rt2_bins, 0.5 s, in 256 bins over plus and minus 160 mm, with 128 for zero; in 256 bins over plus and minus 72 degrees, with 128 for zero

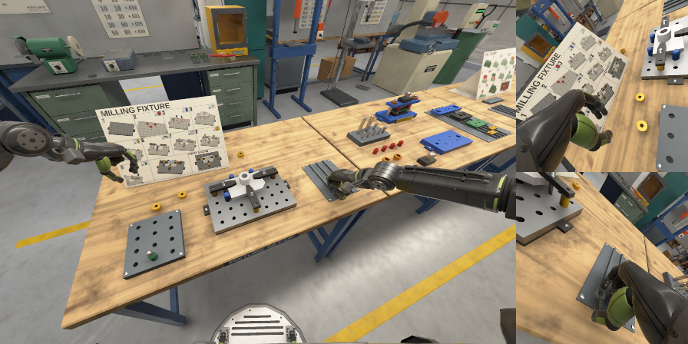R 520 -305 10, 0 0 -100, 94 35 0, 10, tips 17 28 107, 18 63 108, 6 43 74, -10 41 66, -22 39 60. L 487 402 162, -1 0 -100, -91 42 0, 29, tips 15 -25 124, 23 -69 125, 6 -69 126, -10 -40 66, -21 -39 60. Base. Head -1 46. Camera 103 -1 565, 69 -1 -72, -2 -100 0

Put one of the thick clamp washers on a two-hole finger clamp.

0 128 130 137 128 127 128 255 128 130 127 129 127 127 128 128 123 128 128 124 129 128 124 128 128 128 128 128 128 178 128 128 128 128 128 128 128 128 128 128 128 128 128 128 128 128 128 128 128 128
